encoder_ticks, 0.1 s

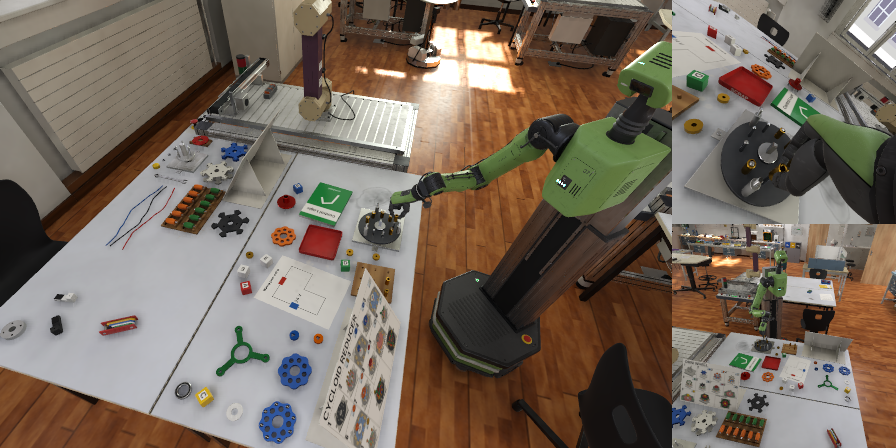R joints 1 28 114 -90 51, 459 -349 818, 0 0 -100, 71 -71 0, 4, tips 16 33 124, 16 58 125, 7 45 62, -10 42 56. Torso joints 686. Base. Camera 1090 397 1789, -29 -61 -74, -92 40 3
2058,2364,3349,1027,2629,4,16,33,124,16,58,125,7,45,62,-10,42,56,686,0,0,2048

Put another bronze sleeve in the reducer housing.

2057,2366,3342,1033,2628,0,17,44,121,18,47,121,7,45,63,-10,43,56,686,0,0,2048
